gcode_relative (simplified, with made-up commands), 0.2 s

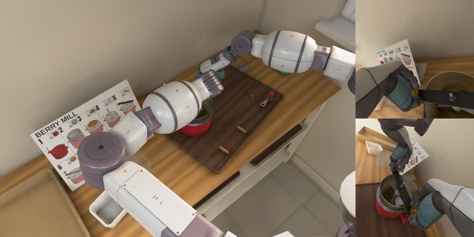R 826 -5 178, -1 -1 -100, 34 94 -1, 22, tips 21 37 153, 34 78 155, 9 80 155. L 727 180 179, -1 0 -100, -49 -87 0, 23, tips 22 -35 153, 34 -76 154, 9 -80 155. Base. Camera 65 381 1146, 54 -17 -82, -32 -95 -2

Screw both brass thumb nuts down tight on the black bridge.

T1 G91 G1 X0.5 Y0.1 Z-0.1 A-0.2 B-0.3 C-13.3 S7.1
T1 M100 (thumb) 0.5 -1.2 0.5
T1 M100 (index) -0.2 -1.3 0.1
T2 G91 G1 X0.5 Y0.6 Z-0.1 A-0.2 B-0.4 C-13.2 S6.8
T2 M100 (thumb) 0.0 -0.4 -1.2
T2 M100 (middle) 0.0 1.1 -0.3
